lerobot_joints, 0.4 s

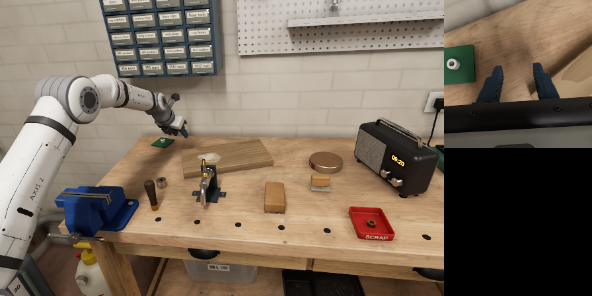R joints 17 52 65 -11 28 -159, 833 -265 87, 53 -26 -81, -49 -87 -4, 41. Torso joints 489. Camera -171 -385 550, 88 -4 -48, -8 -99 -6
{"j1.pos": 17.5, "j2.pos": 51.7, "j3.pos": 64.5, "j4.pos": -11.3, "j5.pos": 28.1, "j6.pos": -158.8, "grip.pos": 37, "t1.pos": 488.5}

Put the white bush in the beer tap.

{"j1.pos": 10.4, "j2.pos": 61.7, "j3.pos": 48.1, "j4.pos": -14.4, "j5.pos": 32.2, "j6.pos": -157.3, "grip.pos": 37, "t1.pos": 488.5}
